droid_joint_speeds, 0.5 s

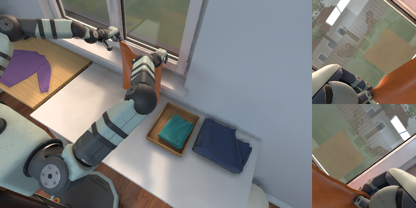R joints 123 24 46 78 28 18 -36, 728 -171 421, 47 0 -88, 88 5 47, 0, tips 15 38 102, 18 45 105, 7 44 104, -11 40 102. L joints 123 13 51 74 36 18 -30, 726 98 435, 47 1 -88, -88 4 -47, 0, tips 15 -42 101, 19 -50 107, 4 -32 99, -10 -39 102. Torso joints 843. Base. Camera 57 -481 1028, 55 25 -80, 50 -86 7

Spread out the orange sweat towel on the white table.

[0.00, 0.00, 0.00, 0.00, 0.00, 0.00, 0.00, 1.00, 0.000, 0.000, 0.000, 0.000, 0.000, 0.000, 0.000, 0.000, 0.000, 0.000, 0.000, 0.000, 0.00, 0.00, 0.00, 0.00, 0.00, 0.00, 0.00, 1.00, 0.000, 0.000, 0.000, 0.000, 0.000, 0.000, 0.000, 0.000, 0.000, 0.000, 0.000, 0.000, 0.000, 0.000, 0.000, 0.000]
